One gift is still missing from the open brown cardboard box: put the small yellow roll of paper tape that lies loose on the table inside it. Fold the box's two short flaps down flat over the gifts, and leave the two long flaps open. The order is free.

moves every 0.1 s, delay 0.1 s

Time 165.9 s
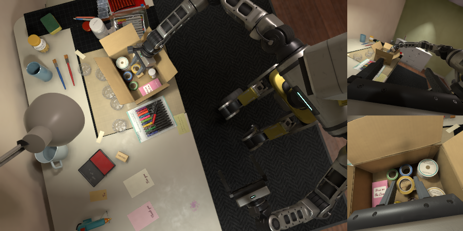C582 R452768344447579468449500586045e538698396 L552703237456507590588481544110e639734196

R499513500500500500511
R500506500
hold
hold
hold
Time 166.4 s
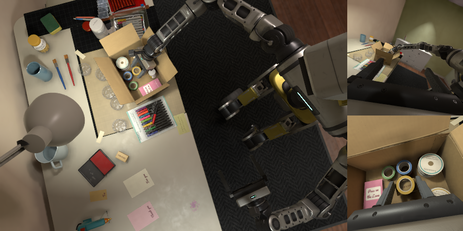C582 R451775344447579468449500586056e537701395 L553703237456507590588481544110e639734196

hold
R500494500 L496503505499499500500
R500486500 L490507511498498500485
R499473501 L482513520497498501500
R498463503500500500492 L475519527496496502480
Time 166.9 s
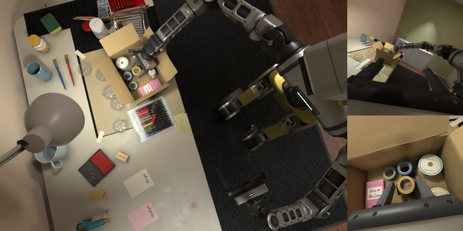C582 R451772344447579469449500586056e537700395 L551704240455508589587482546102e639734197

R495456510500502500500 L469523533495495501500
R492454519500504501490 L467525536494494501486
R488459529500505501500 L466525537494494502500
R484466536500505501491 L466526537494494502487
R482476543500505500500 L465526536494494501500
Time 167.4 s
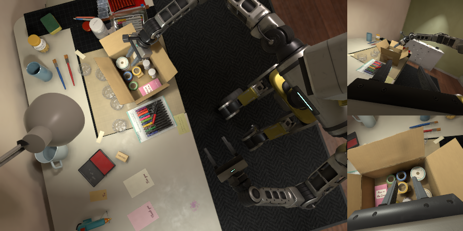C582 R448751352445578471453500589038e541690400 L535716257447515584583489554068e629738204

R480483547499505500491 L465526536494494501486
R479491548499505501500 L465526537494494501500
R479496548500505501480 L465526537494494501486
R479499549500505501500 L465526536494494502500
R481501547500505501500 L467524534494494502500
